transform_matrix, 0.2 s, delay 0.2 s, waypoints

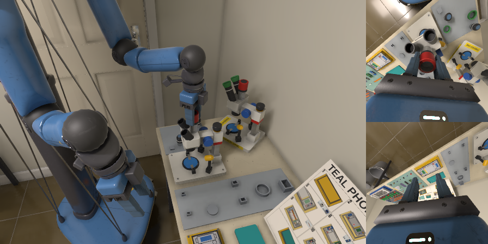R 396 -391 299, 32 0 -95, 0 100 0, 44. L 482 -29 258, 2 0 -100, 38 93 1, 37. Base. Camera 543 -684 801, -11 75 -65, 99 14 -1
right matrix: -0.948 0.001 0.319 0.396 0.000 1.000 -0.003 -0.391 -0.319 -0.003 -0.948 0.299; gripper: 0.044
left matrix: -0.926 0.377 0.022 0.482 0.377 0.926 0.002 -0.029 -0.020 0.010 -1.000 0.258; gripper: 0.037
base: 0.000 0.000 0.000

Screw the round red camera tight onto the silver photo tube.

left matrix: -0.673 0.739 0.022 0.482 0.740 0.673 0.016 -0.028 -0.003 0.028 -1.000 0.259; gripper: 0.028
